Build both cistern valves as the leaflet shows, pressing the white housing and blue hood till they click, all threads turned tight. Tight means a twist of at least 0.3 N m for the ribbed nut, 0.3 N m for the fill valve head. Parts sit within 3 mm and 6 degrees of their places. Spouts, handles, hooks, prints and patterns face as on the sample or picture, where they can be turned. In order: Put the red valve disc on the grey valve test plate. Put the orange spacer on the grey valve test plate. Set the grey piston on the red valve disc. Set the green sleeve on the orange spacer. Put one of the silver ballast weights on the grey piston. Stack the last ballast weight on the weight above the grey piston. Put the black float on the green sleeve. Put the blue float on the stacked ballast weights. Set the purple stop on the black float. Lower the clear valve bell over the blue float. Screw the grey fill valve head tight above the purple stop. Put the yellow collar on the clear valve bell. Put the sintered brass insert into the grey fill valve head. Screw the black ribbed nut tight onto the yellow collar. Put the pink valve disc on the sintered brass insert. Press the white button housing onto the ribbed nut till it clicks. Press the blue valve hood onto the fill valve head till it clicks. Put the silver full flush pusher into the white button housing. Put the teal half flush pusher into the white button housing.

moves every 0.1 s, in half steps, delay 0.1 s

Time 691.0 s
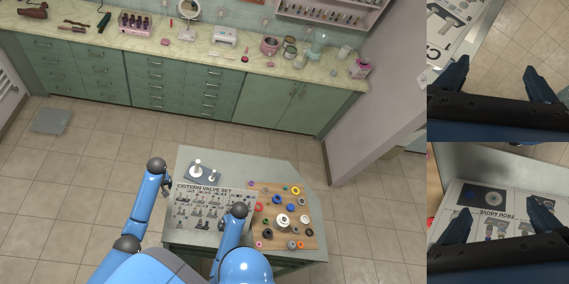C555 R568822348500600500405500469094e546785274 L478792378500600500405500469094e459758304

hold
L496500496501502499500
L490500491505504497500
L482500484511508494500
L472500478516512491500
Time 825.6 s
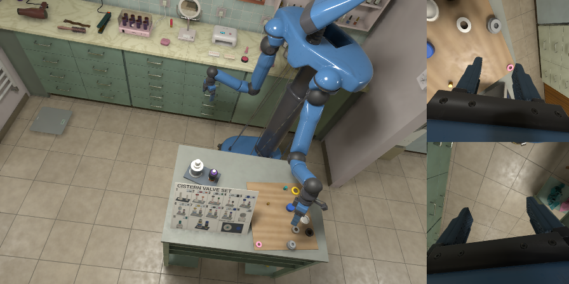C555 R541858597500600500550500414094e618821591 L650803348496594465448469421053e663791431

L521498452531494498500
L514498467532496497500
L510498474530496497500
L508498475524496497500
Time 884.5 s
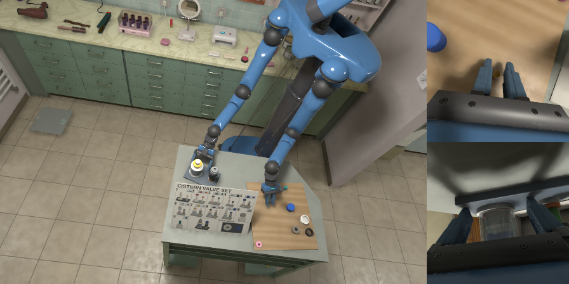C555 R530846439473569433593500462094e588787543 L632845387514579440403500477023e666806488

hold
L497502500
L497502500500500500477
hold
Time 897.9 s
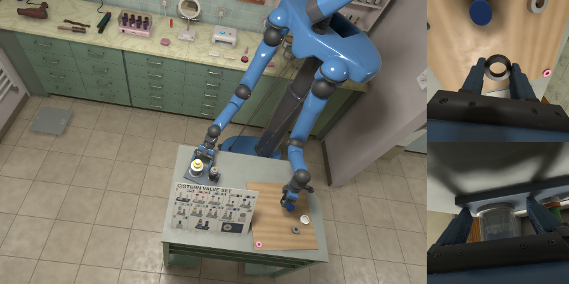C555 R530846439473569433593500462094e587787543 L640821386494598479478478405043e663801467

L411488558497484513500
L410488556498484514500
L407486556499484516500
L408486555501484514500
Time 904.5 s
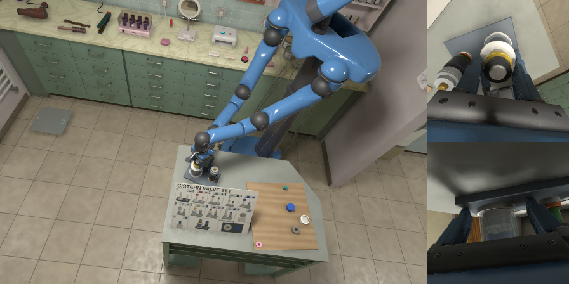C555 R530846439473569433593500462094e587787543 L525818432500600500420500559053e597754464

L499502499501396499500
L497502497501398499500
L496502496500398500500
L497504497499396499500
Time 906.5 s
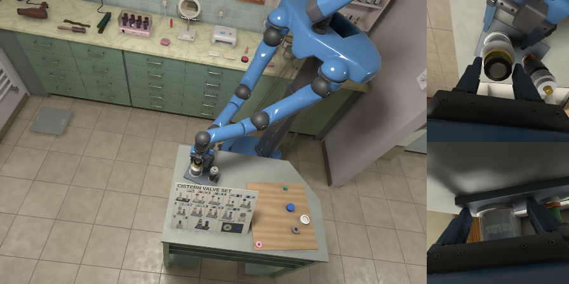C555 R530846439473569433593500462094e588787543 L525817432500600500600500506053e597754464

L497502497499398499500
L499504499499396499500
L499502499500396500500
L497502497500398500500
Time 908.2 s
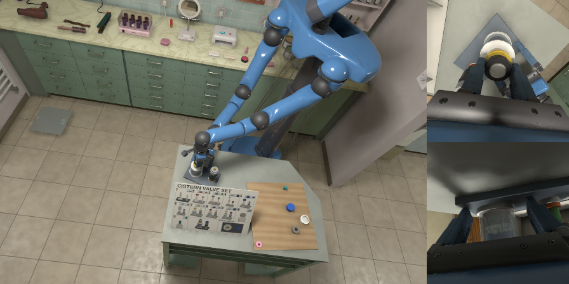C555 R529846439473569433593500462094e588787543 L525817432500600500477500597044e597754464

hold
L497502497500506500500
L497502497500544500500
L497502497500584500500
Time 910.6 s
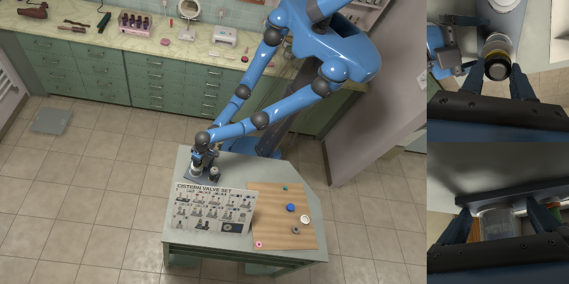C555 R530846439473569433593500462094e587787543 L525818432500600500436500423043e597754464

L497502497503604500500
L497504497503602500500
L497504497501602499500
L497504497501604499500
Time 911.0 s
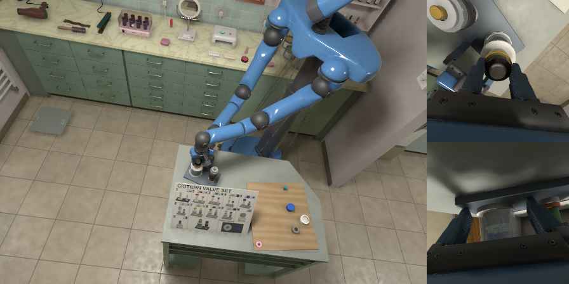C555 R530846439473569433593500462094e588787543 L525818432500600500400500500043e597754464

L497504497501604499500
L497504497500602500500
L497504497500602500500
L497504497501596499500
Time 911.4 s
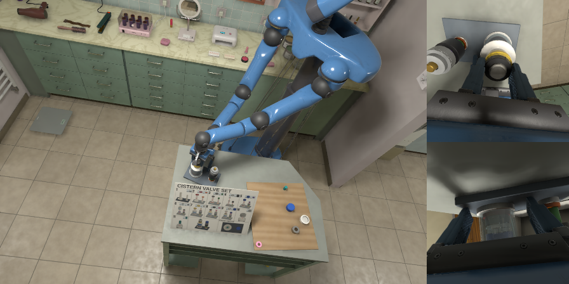C555 R530846439473569433593500462094e588787543 L525818432500600500429500571043e597754464

L497502497500560500500
L497502497500520500500
hold
hold
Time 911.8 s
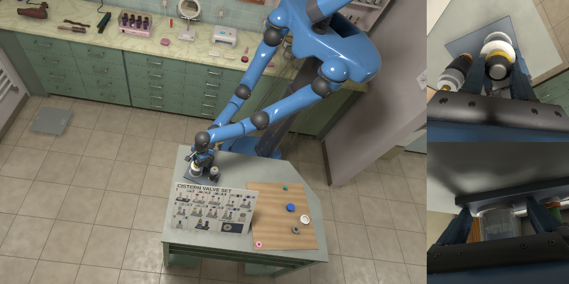C555 R530846439473569433593500462094e587787543 L525818432500600500442500582043e597754464

L497502497500500500510
hold
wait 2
L499504499500492500500
L499504499500456500500
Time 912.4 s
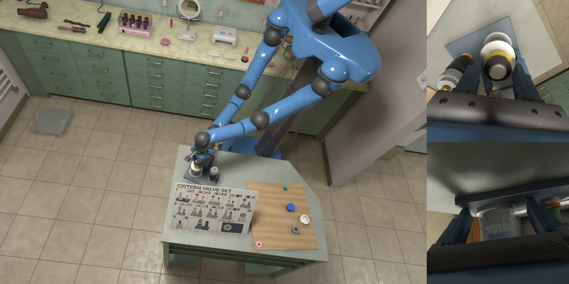C555 R530846439473569433593500462094e587787543 L525818432500600500442500581053e597755464

L499504499501418499500
L497502497501402499500
L497502497500398500500
L499504499499396499500
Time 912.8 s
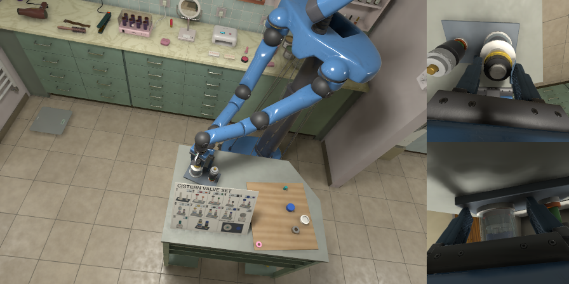C555 R530846439473569433593500462094e588787543 L525818432500600500403500524053e597754464

L499504499500396497500
L497500497500398500500
L497502497500398500500
L499504499500396500500
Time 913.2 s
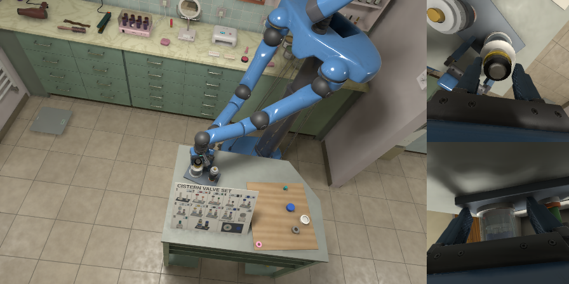C555 R530846439473569433593500462094e588787543 L525818432500600500410500457053e597754464

L497502497500398500500
L499504499501398499500
L497502497500396500500
L497502497499396499500
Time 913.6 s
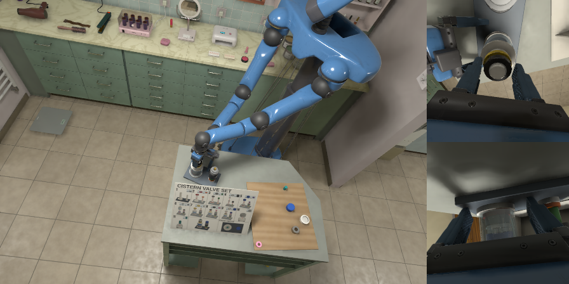C555 R530846439473569433593500462094e588787543 L525818432500600500476500403053e597755464

L497502497501398499500
L497502497500398500500
L499504499500396500500
L499502499500396500500
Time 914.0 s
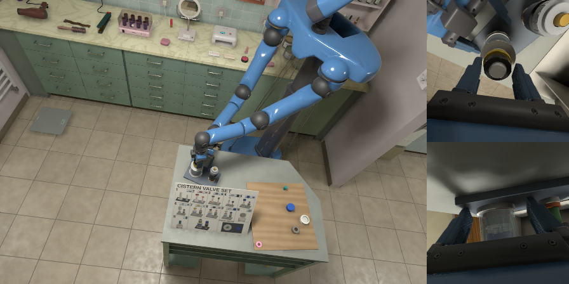C555 R530846439473569433593500462094e588787543 L525818432500600500552500415053e597754464

L497502497500398500500
L497502497500398500500
L497502497501398499500
L497502497501396499500
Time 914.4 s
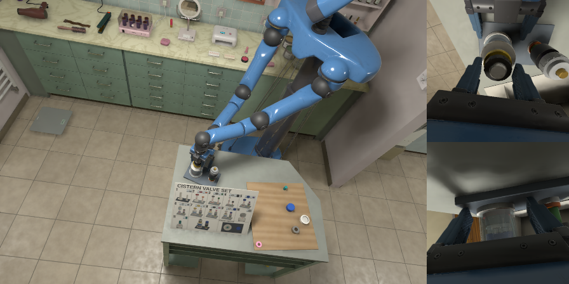C555 R530846439473569433593500462094e588787543 L525818432500600500597500477053e597754464

L497502497500396500500
L499504499500398500500
L499504499500398500500
L497502497499398499500
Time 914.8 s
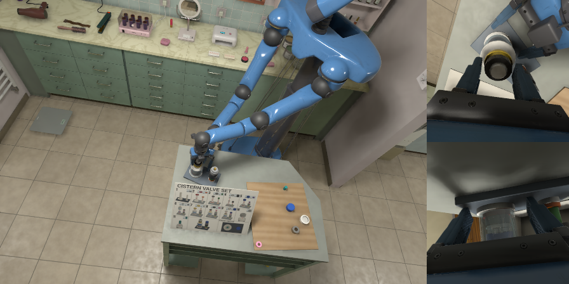C555 R530846439473569433593500462094e588787543 L525818432500600500585500552053e597754464

L497502497499396499500
L497502497500396500500
L499504499500398500500
L499504499500398500500
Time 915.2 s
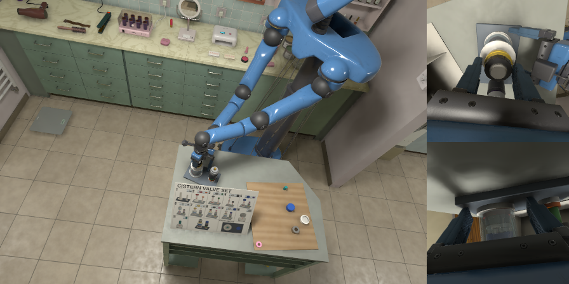C555 R530846439473569433593500462094e588787543 L525818432500600500532500595053e597754464

L497502497500404500500
L497502497500440500500
hold
hold
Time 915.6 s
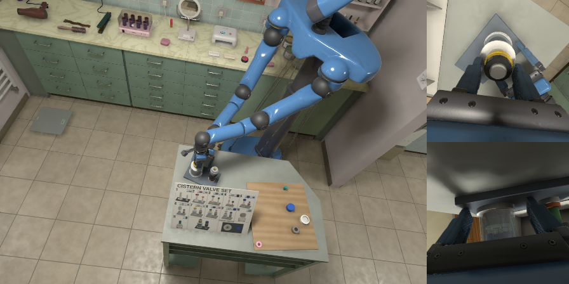C555 R530846439473569433593500462094e588787543 L525818432500600500477500597053e597755464

L497502497500500500494
hold
hold
hold
L497502497501500499494
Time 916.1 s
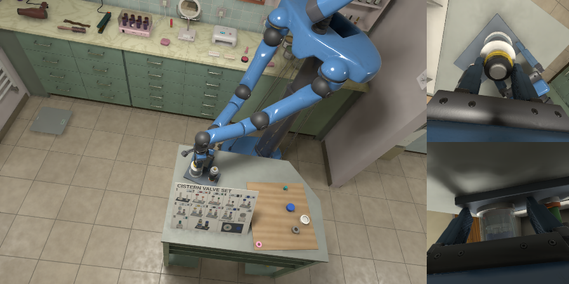C555 R530846439473569433593500462094e588787543 L525818432500600500477500597047e597755464

hold
L497502497500500500494
hold
L497502497500508500494
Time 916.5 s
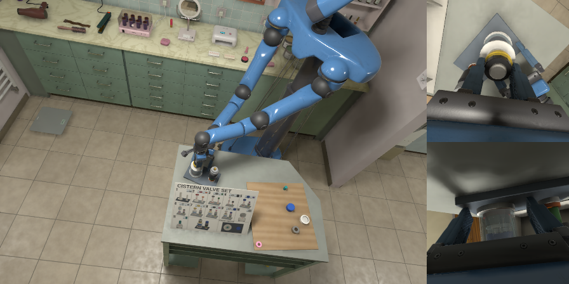C555 R530846439473569433593500462094e588787543 L525818432500600500477500597044e597754464

L497502497500544500500
L497502497500582500500
L497502497500600500500
L497502497501602501500
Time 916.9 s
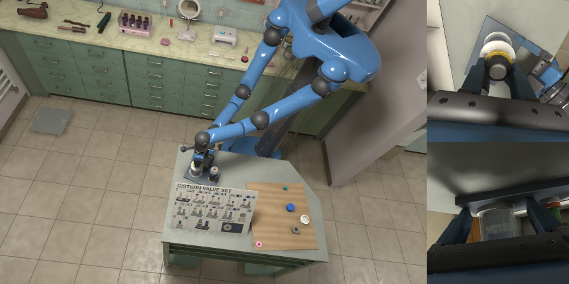C555 R530846439473569433593500462094e588787543 L525818432500600500529500596044e597754464

L497502497501602501500
L497502497500604500500
L497502497501604499500
L497502497501602499500
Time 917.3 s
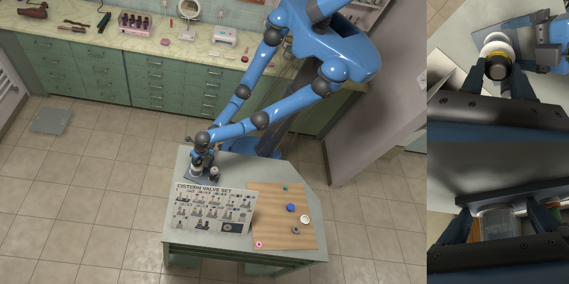C555 R530846439473569433593500462094e588787543 L525818432500600500592500538044e597754464

L498502496500602500500
L498502496501602499500
L497502497501604499500
L497502497500604500500
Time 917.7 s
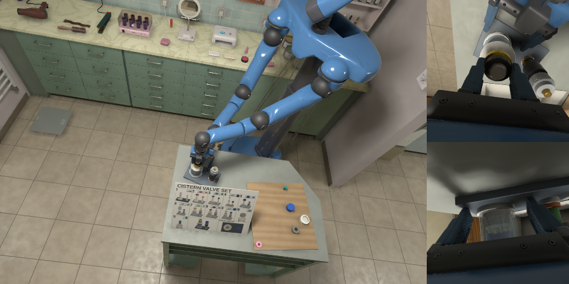C555 R530846439473569433593500462094e588787543 L525818432500600500592500462044e597754464

L497502497500604500500
L497502497500602500500
L497502497500602500500
L497502497500604500500
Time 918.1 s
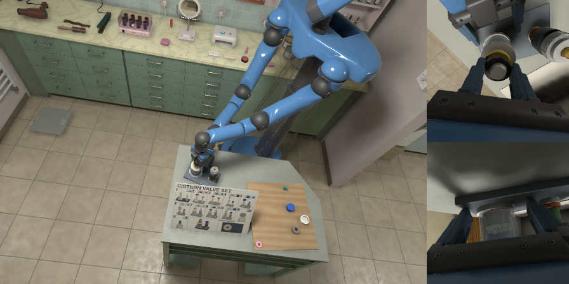C555 R530846439473569433593500462094e588787543 L525818432500600500538500408044e597755465

L497502497500604500500
L497502497501602499500
L497502497501602499500
L497502497501604501500
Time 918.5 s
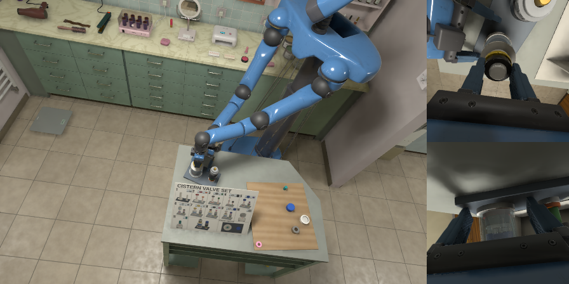C555 R530846439473569433593500462094e588787543 L525818432500600500462500408044e597754464

L497502497501604501500
L497502497501602499500
L497502497501602499500
L497502497503604500500
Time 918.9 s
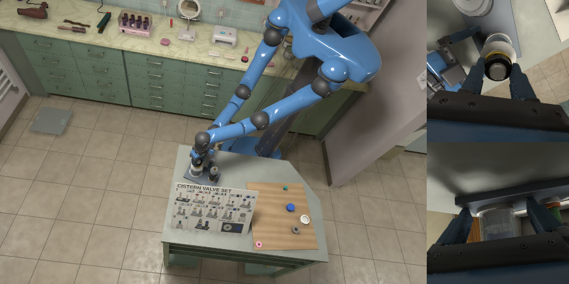C555 R530846439473569433593500462094e588787543 L525818432500600500407500462044e597754464

L497502497501604499500
L497502497500602500500
L497502497500602500500
L497502497501604499500
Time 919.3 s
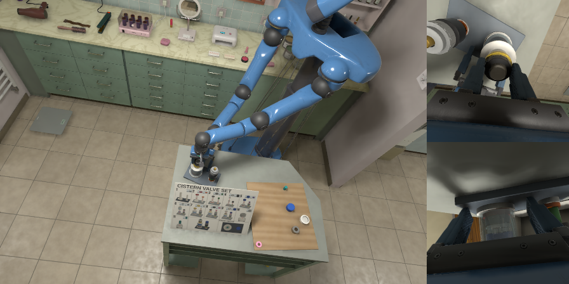C555 R530846439473569433593500462094e588787543 L525818432500600500404500529044e597754464

L497502497500604500500
L497502497500596500500
L497502497500558500500
L497502497500520500500
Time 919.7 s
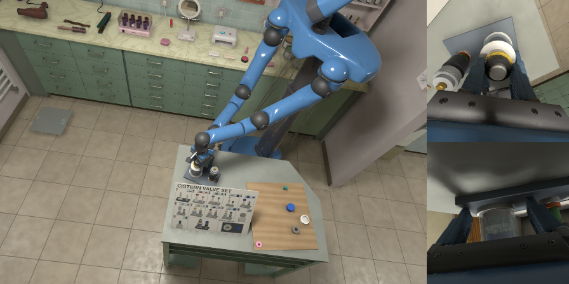C555 R530846439473569433593500462094e587787543 L525819432500600500441500581044e597754464

hold
hold
L497502497500500500510
hold
hold
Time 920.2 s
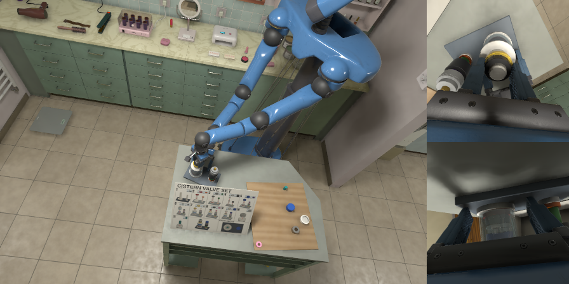C555 R530846439473569433593500462094e588787543 L525819432500600500443500582044e597754464

hold
L499504499500492500500
L499504499500456500500
L499504499501416499500
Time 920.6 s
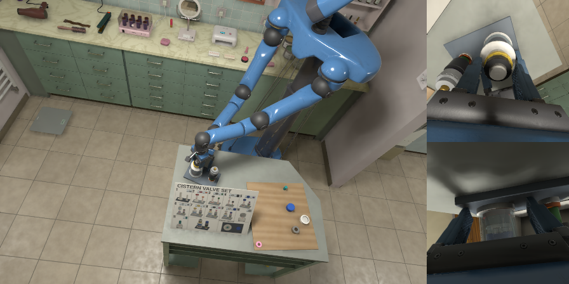C555 R530846439473569433593500462094e588787543 L525819432500600500431500573054e597755464

L497502497501398499500
L497502497500396500500
L497504497499396499500
L499504499499396499500
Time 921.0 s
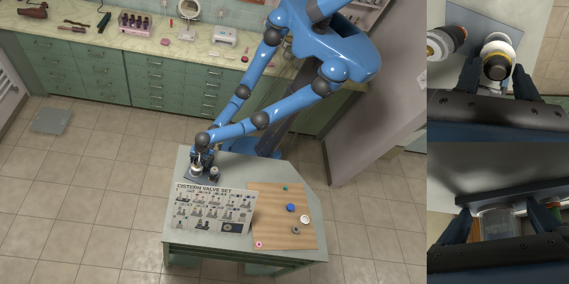C555 R530846439473569433593500462094e588787543 L525819432500600500400500503054e597754464

L497500497500394500500
L499504499500394500500
L497502497500396500500
L499502499501396499500
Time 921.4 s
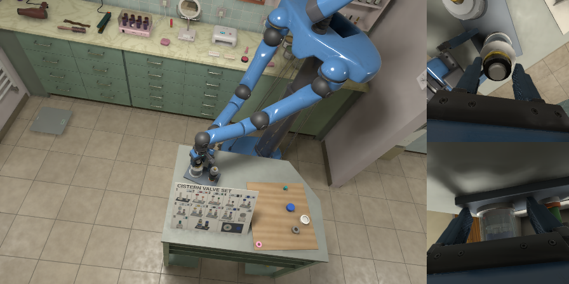C555 R530846439473569433593500462094e588787543 L525819432500600500436500424054e597754464

L497502497501394499500
L497502497500394500500
L499504499500396500500
L499504499500396500500
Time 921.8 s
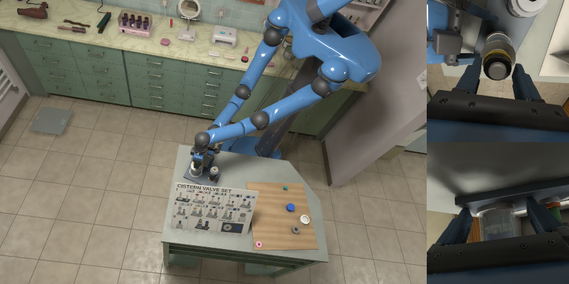C555 R530846439473569433593500462094e588787543 L525819432500600500500500400054e597754464

L497502497500396500500
L497502497501396499500
L497502497501394499500
L497502497499394499500
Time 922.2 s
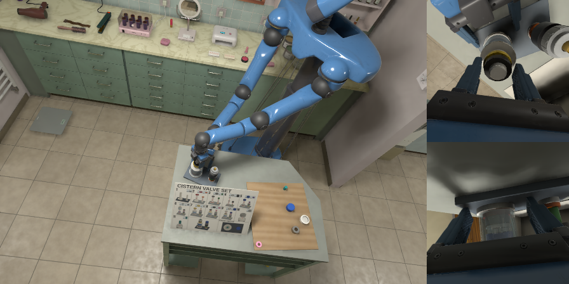C555 R530846439473569433593500462094e588787543 L525818432500600500579500438054e597754464

L499504499499396499500
L499502499500396500500
L497502497500396500500
L497502497500394500500
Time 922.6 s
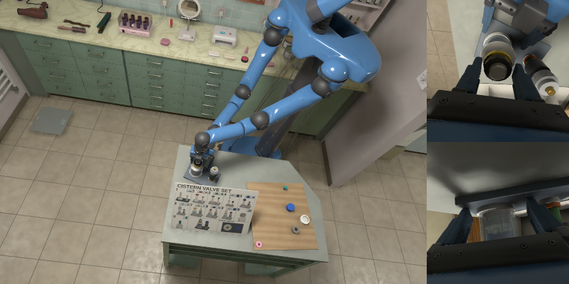C555 R530846439473569433593500462094e588787543 L525819432500600500599500513054e597754464

L497502497500394500500
L499504499500396500500
L497502497500396500500
L497502497500402500500
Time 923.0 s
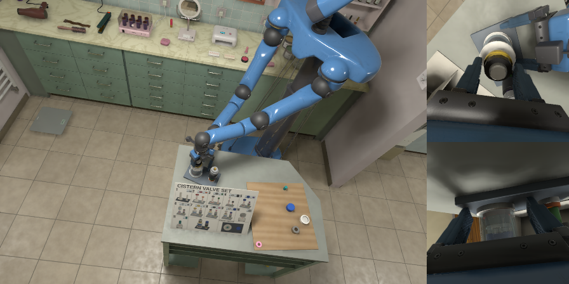C555 R530846439473569433593500462094e588787543 L525819432500600500560500580054e597754464

L497502497500440500500
L499504499501480499500
hold
L497502497500500500494
